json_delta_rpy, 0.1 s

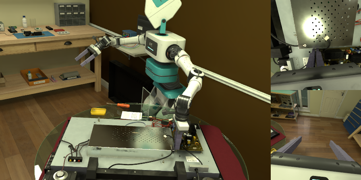R 648 -158 267, 81 11 -57, 13 -99 0, 128. L 306 766 98, 0 0 -100, -27 -96 0, 5. Base. Camera 923 1664 888, -34 -84 -42, -94 35 6

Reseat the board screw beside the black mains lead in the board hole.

{"left": {"grip": 0.00}}
